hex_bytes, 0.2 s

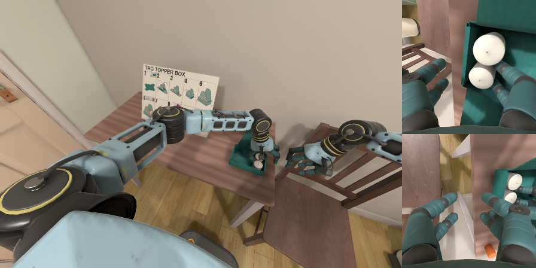R 371 476 261, -24 97 10, -89 -26 39, 36, tips 19 -26 131, 19 26 131, -19 26 131, -19 -26 131. L 283 524 324, 37 92 -11, -88 39 27, 69, tips 18 43 131, 19 -43 131, -19 -43 131, -19 43 131. Base. Head 27 48. Camera 567, 0 74 67, 100 0 0

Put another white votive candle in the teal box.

800800800800800800AF08008008008008008008008008008008008007FF81C79C800800800608800800800800800800800800800800800800800800800800800
